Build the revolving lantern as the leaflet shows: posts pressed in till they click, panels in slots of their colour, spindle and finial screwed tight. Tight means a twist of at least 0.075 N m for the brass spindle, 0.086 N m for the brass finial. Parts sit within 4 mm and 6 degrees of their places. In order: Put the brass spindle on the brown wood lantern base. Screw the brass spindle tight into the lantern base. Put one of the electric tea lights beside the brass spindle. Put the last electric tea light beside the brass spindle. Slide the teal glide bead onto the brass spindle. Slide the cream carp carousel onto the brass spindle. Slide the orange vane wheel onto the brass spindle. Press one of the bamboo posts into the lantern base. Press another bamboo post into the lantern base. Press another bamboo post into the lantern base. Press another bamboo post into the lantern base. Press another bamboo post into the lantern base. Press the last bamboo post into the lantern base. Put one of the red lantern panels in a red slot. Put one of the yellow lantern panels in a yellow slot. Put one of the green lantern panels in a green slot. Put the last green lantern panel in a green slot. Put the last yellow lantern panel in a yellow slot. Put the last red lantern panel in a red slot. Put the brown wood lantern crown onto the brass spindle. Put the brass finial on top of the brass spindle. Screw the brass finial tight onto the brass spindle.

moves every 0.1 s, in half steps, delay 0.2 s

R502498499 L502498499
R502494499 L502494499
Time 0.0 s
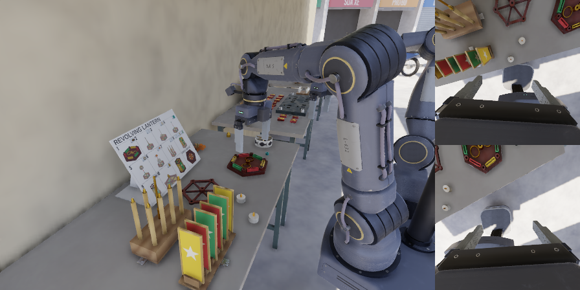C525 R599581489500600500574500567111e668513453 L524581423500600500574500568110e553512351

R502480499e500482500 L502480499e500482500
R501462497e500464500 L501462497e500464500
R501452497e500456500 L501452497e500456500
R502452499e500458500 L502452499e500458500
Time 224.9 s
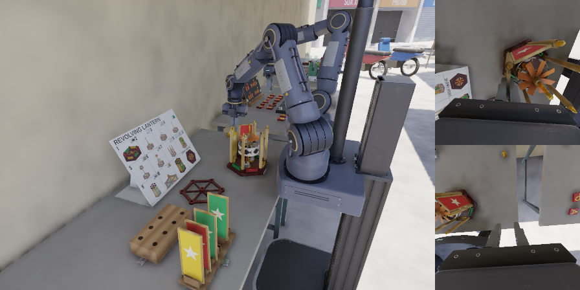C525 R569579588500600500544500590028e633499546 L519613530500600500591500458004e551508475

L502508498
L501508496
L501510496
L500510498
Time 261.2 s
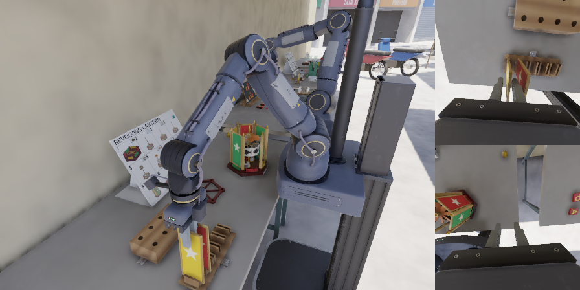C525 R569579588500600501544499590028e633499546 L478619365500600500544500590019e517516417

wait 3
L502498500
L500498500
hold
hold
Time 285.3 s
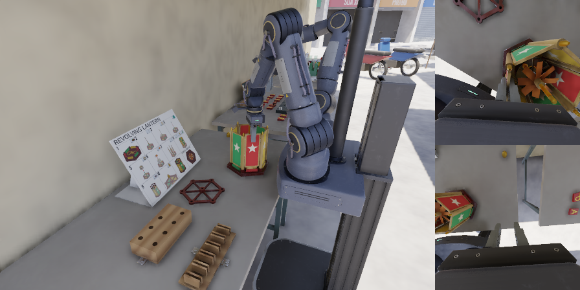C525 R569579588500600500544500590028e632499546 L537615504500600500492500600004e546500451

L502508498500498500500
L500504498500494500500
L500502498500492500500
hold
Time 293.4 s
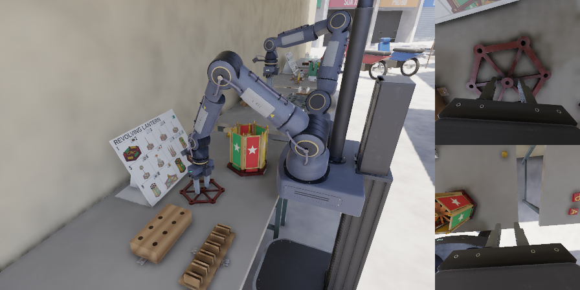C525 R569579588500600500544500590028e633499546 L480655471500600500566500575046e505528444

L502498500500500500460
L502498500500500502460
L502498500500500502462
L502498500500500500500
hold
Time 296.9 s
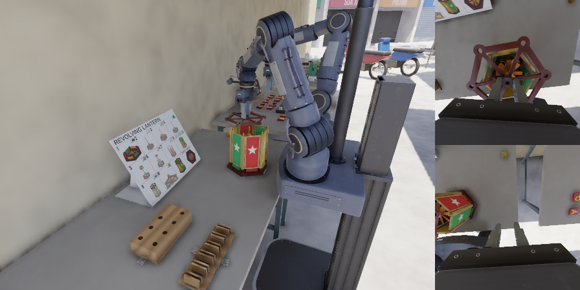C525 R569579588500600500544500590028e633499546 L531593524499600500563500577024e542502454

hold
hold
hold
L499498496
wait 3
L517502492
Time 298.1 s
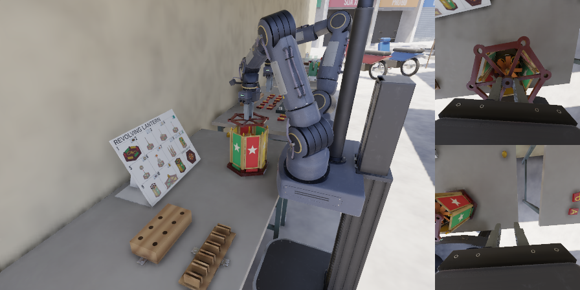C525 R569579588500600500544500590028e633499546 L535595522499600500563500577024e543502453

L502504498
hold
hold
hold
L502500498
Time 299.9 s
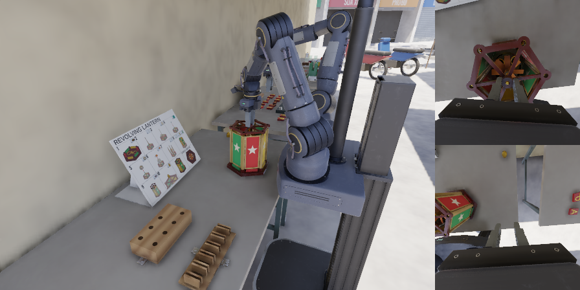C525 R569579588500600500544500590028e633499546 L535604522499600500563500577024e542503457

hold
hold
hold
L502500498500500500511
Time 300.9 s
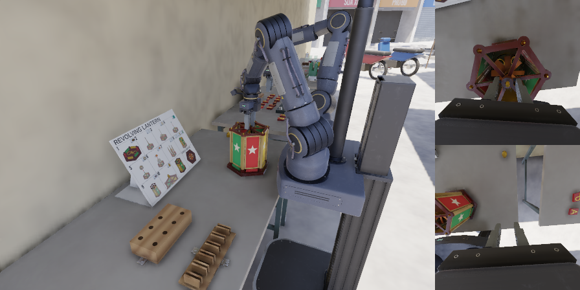C525 R569579588500600500544500590028e633499546 L535605522500600500563500577035e542503457

hold
R487516505500498500516 L499478494
R472536512500496500500 L495458487
R457554520500494500500 L484452467500498500500
R448566526500494500500 L475452442500496500500
R440574527500492500500 L464452422500494500500
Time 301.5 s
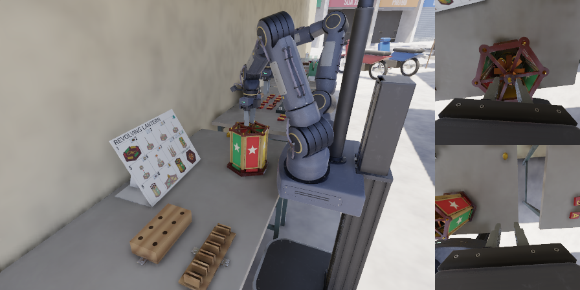C525 R564586591500600500541500591028e626500552 L534599519499600500563500578035e543501451

R437578530500492502500 L461452414500494500500
R435580531502492502500 L460456411500494500500
R439578530502490502500 L460462411500494500500
R437578530500490502500 L457466409498494500500
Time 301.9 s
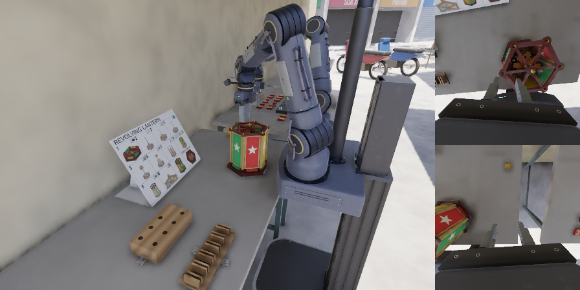C525 R550603598500600500536500593044e609505565 L525589502499600501560500580035e546498433

R437578532500492502500 L457470407498492500500
R435580533500492500500 L457478405498492500500
R437576532502492500500 L457484405500494500500
R435578533502492502500 L456486403500494500500
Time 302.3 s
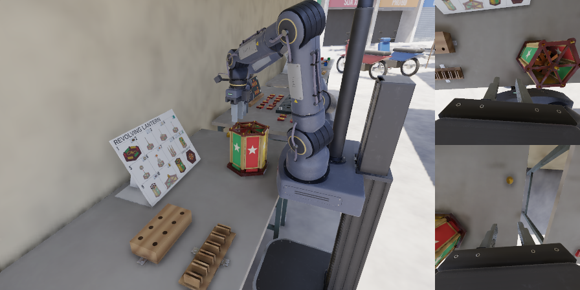C525 R536621606501600499530500596044e592516576 L516582482499600500555500583035e552498417

R437576532500492502500 L459488405498492500500
R441574529500492502500 L458492403498492500500
R446568526500492502500 L459492405500492500500
R458552522502494502500 L460494402500492500500
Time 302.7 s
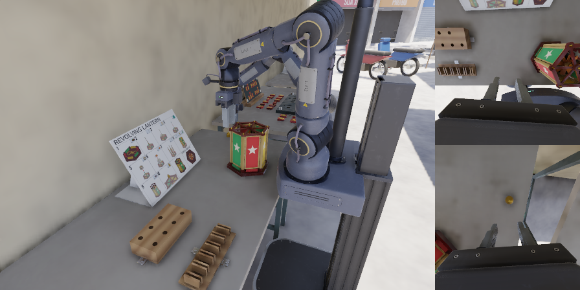C525 R524636612501600499525500597044e581528582 L507580464500600501551500586035e557499409

R469538517502496502500 L460494402498494500500
R485516507 L462496410498494500500
L465496417498494500500
R500498500 L473498434498494500500
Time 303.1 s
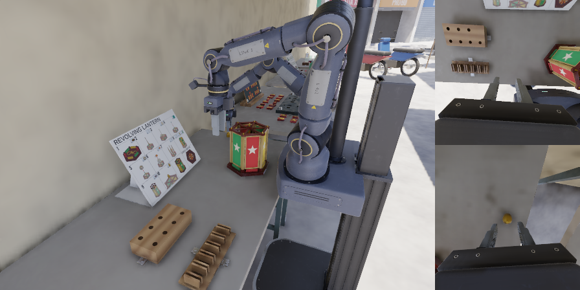C525 R516647617500600500521500598044e571542586 L497579441500600501546499589035e563500404

L481498453
L492498475
hold
hold
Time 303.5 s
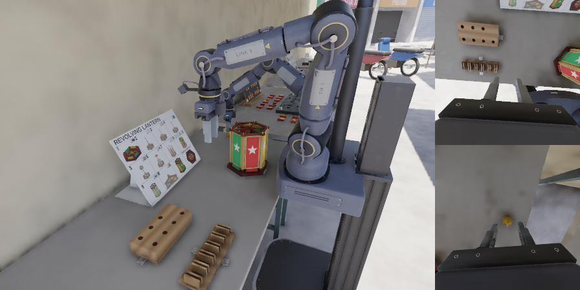C525 R516647617500600500521500598044e571542586 L492579431500600500544500590035e563500404

hold
hold
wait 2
L502500502
hold
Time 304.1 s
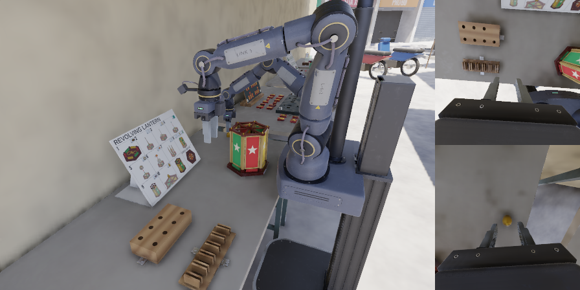C525 R516647617500600500521500598044e571542586 L492579431500600500544500590035e563500404

hold
hold
R502518498500498500500
R502540498
R502548500
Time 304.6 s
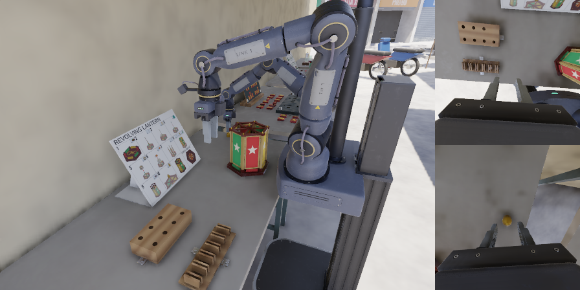C525 R516647617500600501521500598044e571543586 L492579431500600500544500590035e563500404

R500538500
R502522498
hold
R502498500
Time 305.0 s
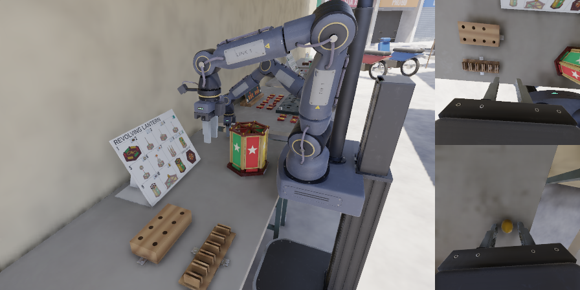C525 R516657617500600500520500598044e569548587 L492579431500600500544500590035e563500404

hold
R500498500498500500500
hold
R502498500500500500460
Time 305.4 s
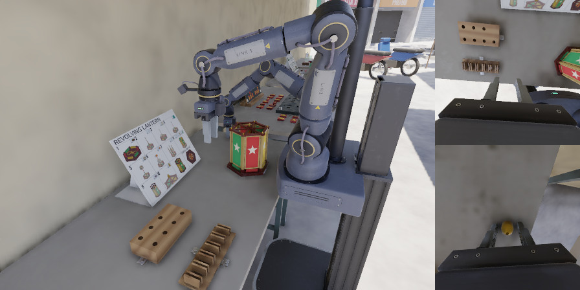C525 R516657617500600500520500598044e569549587 L492579431500600500544500590035e563500404

R502498500500500500460
R502498498500500500460
hold
R502498500500500500472
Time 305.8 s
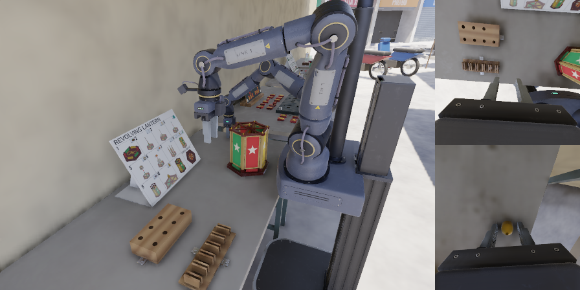C525 R516657617500600499520501598029e569549587 L492579431500600500544500590035e563500404

hold
hold
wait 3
R502478491500496500500
R506458480500492500500
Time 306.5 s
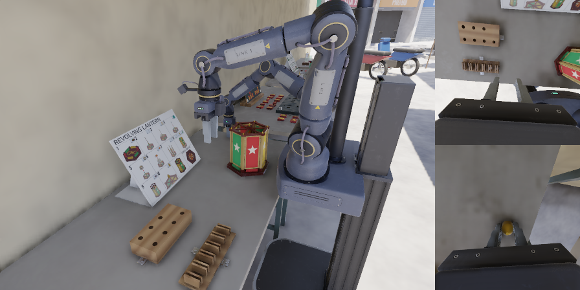C525 R516657617500600499520501598025e569549587 L492579431500600500544500590035e563500404

R509444457502484500500
R515438437500474500500
R517430427500470500500
R520428424500468500500
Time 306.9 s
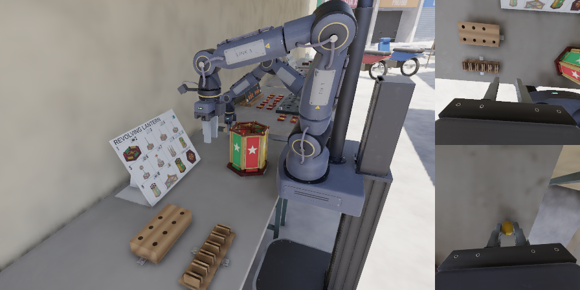C525 R516650612500600500513500599025e571541585 L492579431500600500544500590035e563500404

R520428422500468500500
R519428420500466498500
R519430418500466498500
R519434418500466498500
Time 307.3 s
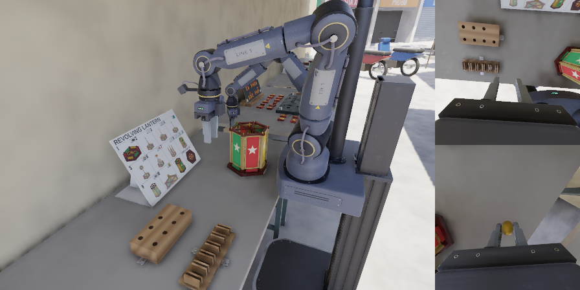C525 R520633594499600501487499599025e580523576 L492579431500600500544500590035e563500404

R519436418498466500500e538460475
R518436416498466500500e540464475
R520438416500466498500e535466472
R520440412500466498500
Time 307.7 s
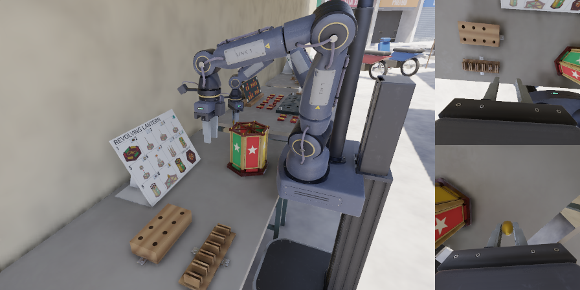C525 R524619576500600500462500592025e588513569 L492579431500600500544500590035e563500404

R519444410500464500500
R519448410500466500500
R519452408500466500500
R518460406500466498500
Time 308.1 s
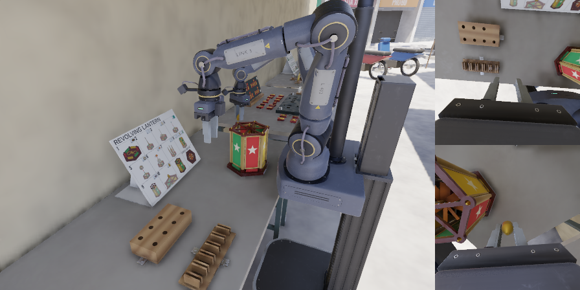C525 R528606557500600501439499579025e595507563 L492579431500600500544500590035e563500404

R517464402498466498500
R517468402498466500500
R519472408500470500500
R518476414500472500500
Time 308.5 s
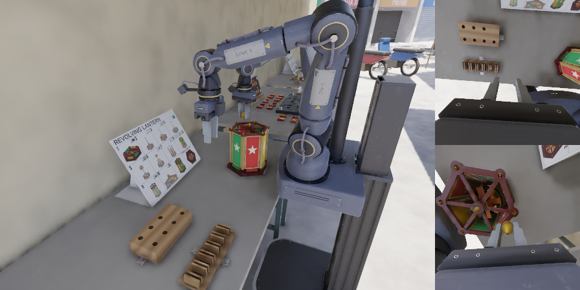C525 R531598536500600501421500561025e597504558 L492579431500600500544500590035e563500405

R513490440500480500500
R507504468498490500500
R503506487498496500500
hold
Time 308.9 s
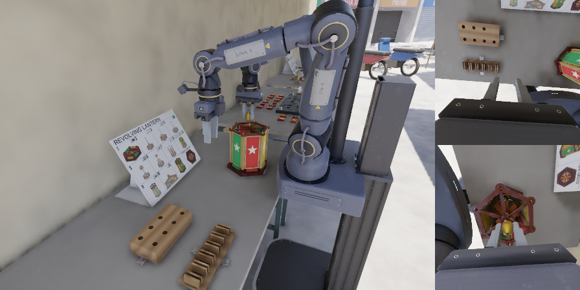C525 R534594520500600501411499546025e595503555 L492579431500600500544500590035e563500405

hold
R504498501500500500500
hold
R506504511
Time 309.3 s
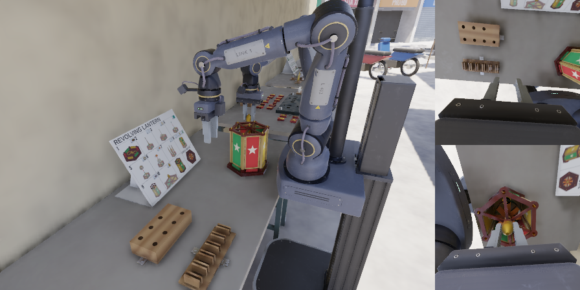C525 R534595519500600501411500545025e595503555 L492579431500600500544500590035e563500405

R511510520
R510516516
R506520507
R502512502
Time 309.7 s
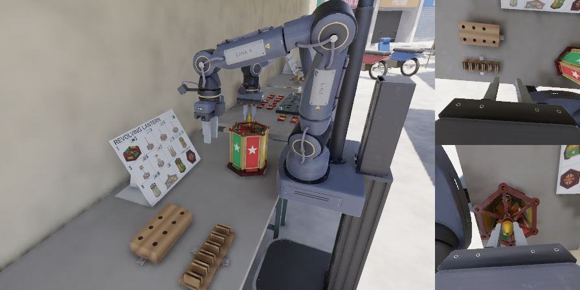C525 R535597522500600501411500545025e596503556 L492579431500600500544500590035e563500405

hold
hold
R504500499
hold
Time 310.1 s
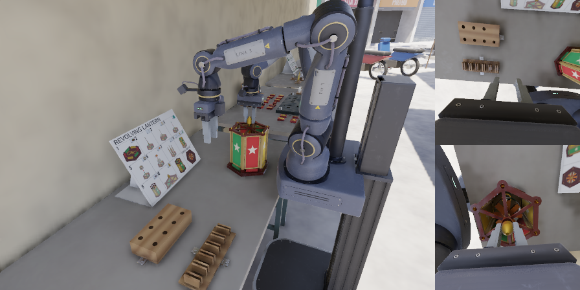C525 R535599522500600501411500545025e595503556 L492579431500600500544500590035e563500405

R502502502
R502506502
R502510502
R502510500
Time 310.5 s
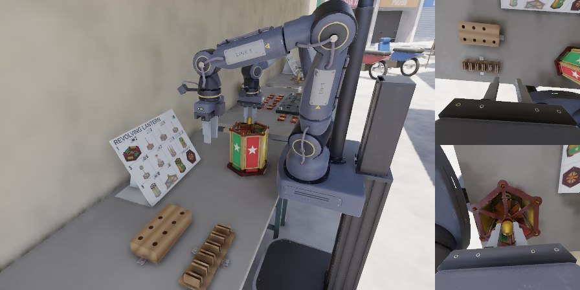C525 R535600522500600501411500545025e595503556 L492579431500600500544500590035e563500405

R502508500
R502508500
R502498500
hold
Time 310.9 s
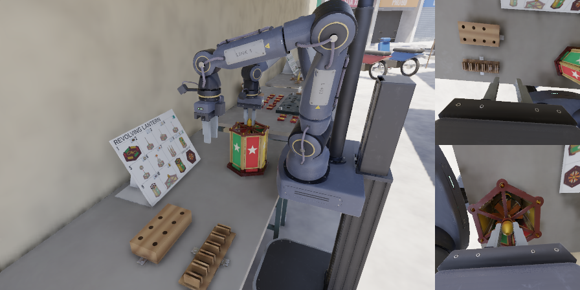C525 R535602523500600501411500545025e594504556 L492579431500600500544500590035e563500405

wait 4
R502498500500546500500
R502498500500592500500
R502498500500608500500
R502498500500608500500
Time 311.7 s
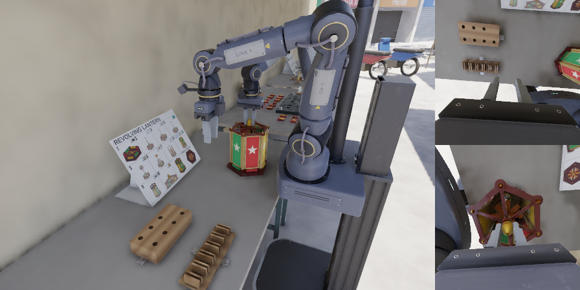C525 R535602523500600501424500565025e594503554 L492579431500600500544500590035e563500404

R502498500500608500500
R504498499500612500500
R502498500500608500500
R502498500500608500500
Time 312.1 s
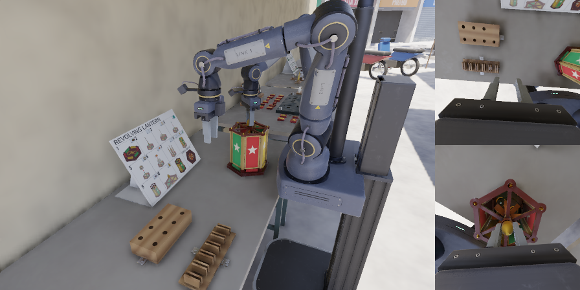C525 R535602523501600500496500600025e595501550 L492579431500600500544500590035e563500405

R502498500500612500500
R502498500500610500500
R502498500500608500500
R502498500500608500500
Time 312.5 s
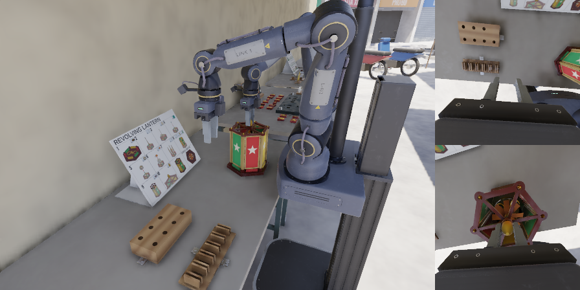C525 R535602522501600500571500571025e596500546 L492579431500600500544500590035e563500405

R504498499500608500500
R504498499500610500500
R502498500500608500500
R502498500500608500500
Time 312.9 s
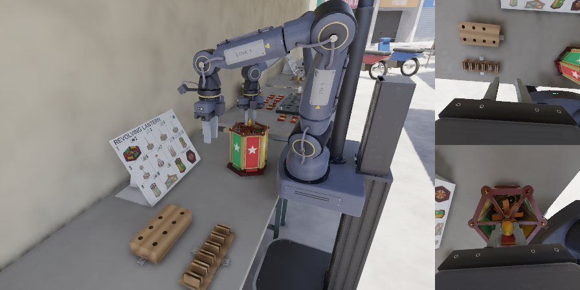C525 R535602522500600499600500496025e597499542 L492579431500600500544500590035e563500405

R502498500500612500500
R504498499500606500500
R504498499500580500500
R502498500500558500500
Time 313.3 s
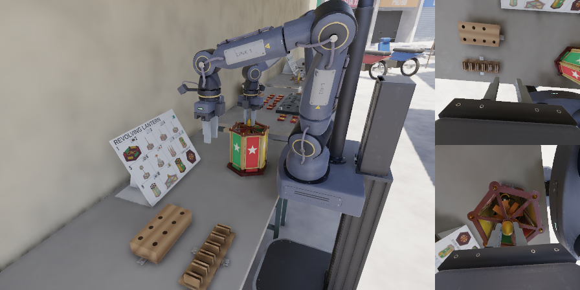C525 R535602522500600499565500424025e597497538 L492579431500600500544500590035e563500405

R504500499500546500500e502494461
R504500499500544500500e504492425
R504500499500544500500e504496405
R504500499500552498500e499504382
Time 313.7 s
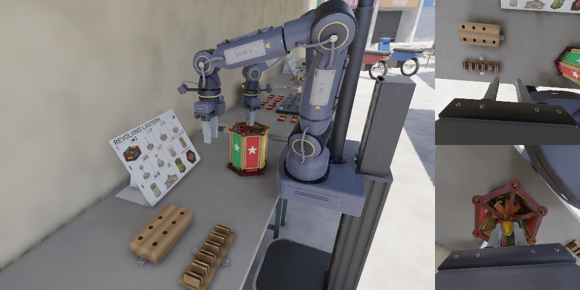C525 R535602522499600500526500403025e598496529 L492579431500600500544500590035e563500405

R504500499500560498500e492518362
R504500499500564500500e487534349
R504500499500562500500e480550353
R504500499500558500500e473568358
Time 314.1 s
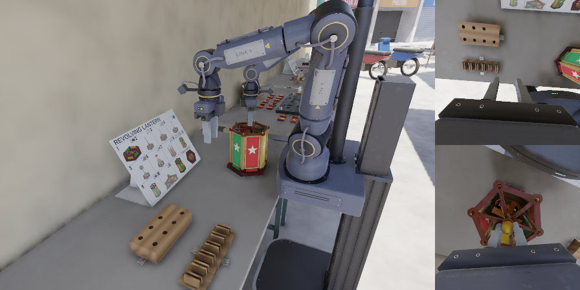C525 R535602523500600500485500401025e597500501 L492579431500600500544500590035e563500405

R504500501500554500500e463590361
R504500501500552500500e450616364
R502500500500538500500e456602403
hold
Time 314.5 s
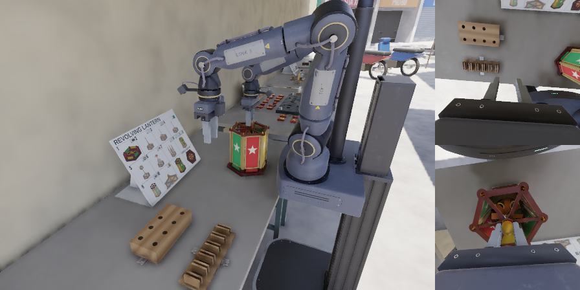C525 R535602523499600500445499417025e589518471 L492579431500600500544500590035e563500405

R504500499500504500500
hold
R504498499500500498510
R504500499500500498509e494504499
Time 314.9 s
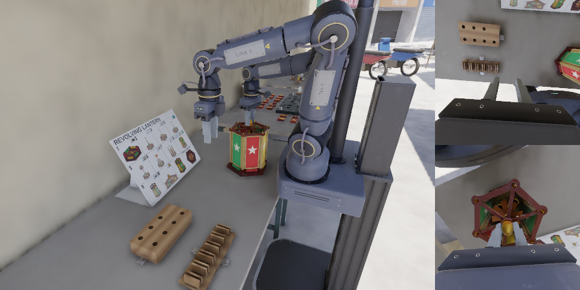C525 R535602522499600501434499425025e587525465 L492579431500600500544500590035e563500405

R504500501500498498500e490510494
R504500501500470498500e493508495
R504500501500426498500
R502500502500398500500e515460531
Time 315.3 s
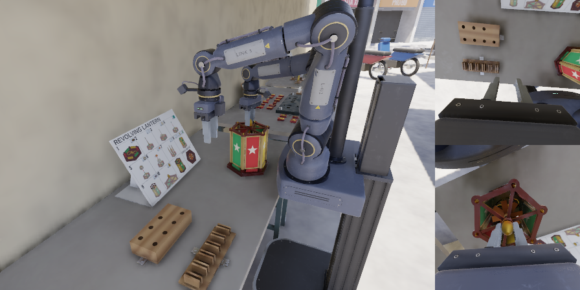C525 R535602522499600500434500425030e586526465 L492579431500600500544500590035e563500405

R503498503500390500500e525442548
R504498501500390500500
R502498502500390500500
R502500502500392500500
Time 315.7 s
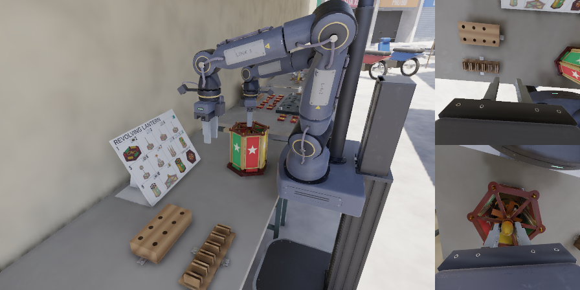C525 R535602522500600500506500400034e590516474 L492579431500600500544500590035e563500405

R502500500500390500500
R502498502500390500500
R502498502500390500500
R502498502500390500500
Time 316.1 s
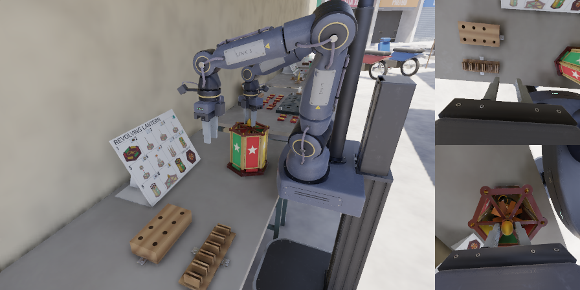C525 R535602522500600500570500428034e593508483 L492579431500600500544500590035e563500405

R504498501500394500500e511474559
R502498502500392500500
R502500502500390500500
R502500502498392500500e507484558
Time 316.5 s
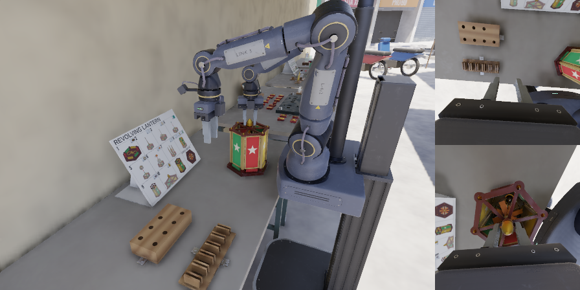C525 R535602522500600500599500513034e597500500 L492579431500600500544500590035e563500405

R504498501500394500500
R502498500500392500500
R502498500500390500500
R502498502500390500500
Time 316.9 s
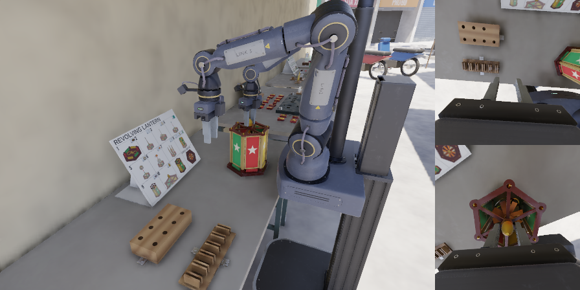C525 R535602522500600500558500581034e598497513 L492579431500600500544500590035e563500405

R504500501500392500500e500496539
R504500499500390500500
R502500500500390500500
R502498502500390500500
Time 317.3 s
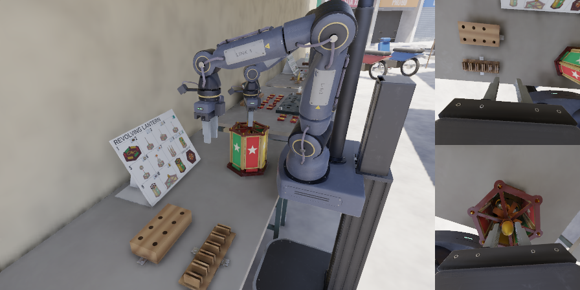C525 R535602522500600500479500598034e598496522 L492579431500600500544500590035e563500405

R502498502500394500500
R502498500500392500500e500502527
R502498500500390500500
R504498501500390500500
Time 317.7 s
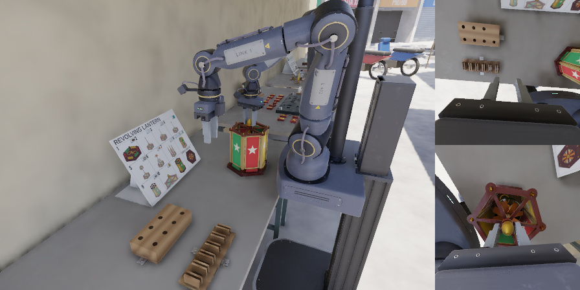C525 R535602522500600500414500551034e597496530 L492579431500600500544500590035e563500405

R504500501500390500500
R502500502500390500500e498502521
R502498500500394500500
R502498500500418500500
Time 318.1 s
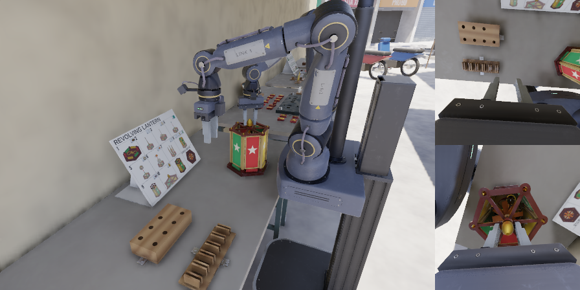C525 R535602522500600500404500472034e597497536 L492579431500600500544500590035e563500405

R502500500498462500500
hold
hold
R504498501
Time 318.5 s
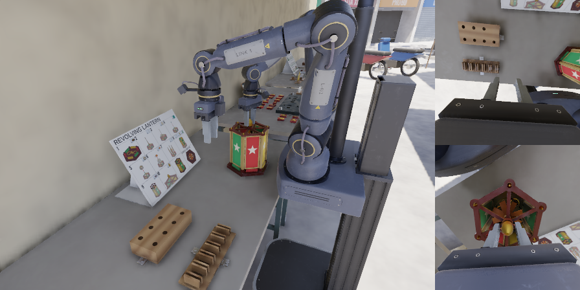C525 R535602522500600500428500431034e597498538 L492579431500600500544500590035e563500405

hold
R502498502500500500467
R502500500
hold
hold
